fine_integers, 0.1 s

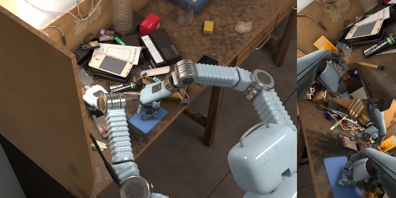R 703 -88 779, -17 -14 -97, 76 61 -22, 0, tips 23 77 127, 24 92 125, 5 62 78, -10 58 73, -21 58 67. L 859 19 796, -7 1 -100, -96 29 7, 103, tips 13 -20 126, 23 -130 124, 6 -150 126, -9 -63 72, -21 -61 62. Camera 79 683 2145, 39 -47 -79, -77 -64 0
70269,-8815,77856,-13078,-27322,3080,0,2263,7707,12727,2392,9182,12480,537,6230,7841,-982,5816,7250,-2059,5765,6684,85933,1888,79609,18449,-24793,-854,10318,1257,-2037,12580,2346,-13038,12367,605,-14972,12632,-932,-6285,7161,-2067,-6095,6236

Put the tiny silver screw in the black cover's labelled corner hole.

70268,-8826,77853,-13084,-27319,3082,0,2223,7719,12756,2359,9183,12496,544,6171,7918,-1023,5796,7311,-1922,5760,6687,85890,1900,79540,18440,-24801,-849,10648,1231,-1889,12531,2431,-13359,12477,605,-15372,12632,-958,-6299,7118,-1993,-6105,6234
